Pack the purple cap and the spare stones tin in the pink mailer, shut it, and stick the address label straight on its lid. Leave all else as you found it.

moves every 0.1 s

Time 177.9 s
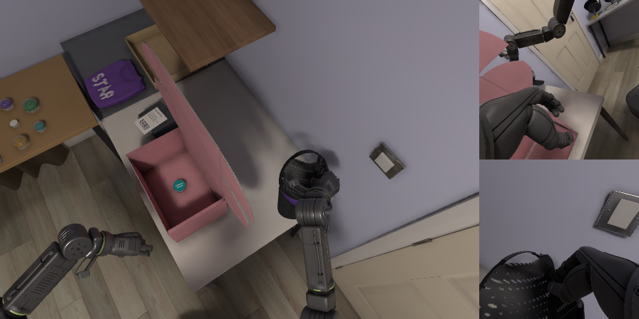C566 R560726331492588546584481551000t516528604i518542606m504536603r491536600l476586587e550722228 L425741278508600500400508494035t513484604i520437605m506437605r492466556l482467550e354708220

B499505494
B500505494
B500505494
B499505493
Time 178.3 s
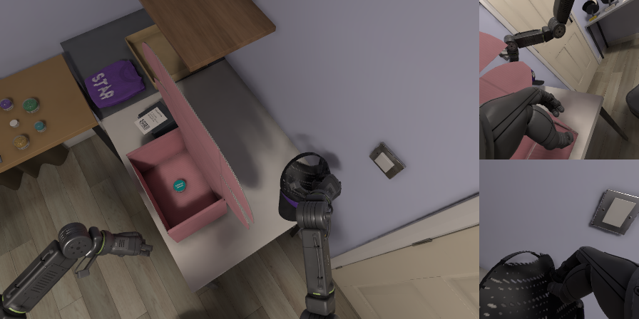C566 R561726329493588546585481550000t516528604i518542606m504536603r491536600l476586587e549722226 L425741279508600500400508496035t513484604i520437605m506437605r492466556l482467550e353708222

B499506493
B499506493
B499506494
B499505493
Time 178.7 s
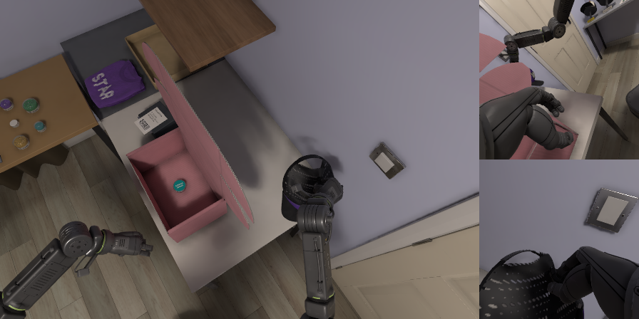C566 R562726326494588547586481548000t516528604i518542605m504536603r491536600l476586587e548722224 L425740279508600500400508498035t513484604i520437605m506437605r492466556l482467550e352708223

B499505493
B499505493
B499506494
B499505494
